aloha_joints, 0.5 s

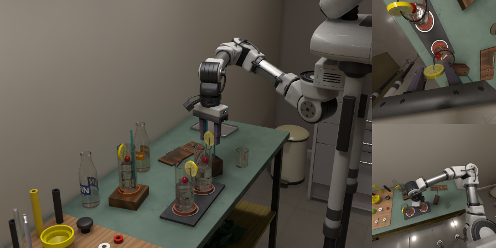R joints 20 110 -76 121 -65 91 28, 516 275 1064, 0 1 -100, 97 -26 0, 46. Torso joints 653. Base. Camera -78 1536 1701, 44 -81 -39, -88 -47 -1
[0.355, 1.924, -1.325, 2.104, -1.142, 1.586, 0.490, 0.42, 0.653, 0.000, 0.000, 0.000]

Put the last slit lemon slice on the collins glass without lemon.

[0.352, 1.918, -1.338, 2.106, -1.152, 1.577, 0.490, 0.41, 0.653, 0.000, 0.000, 0.000]
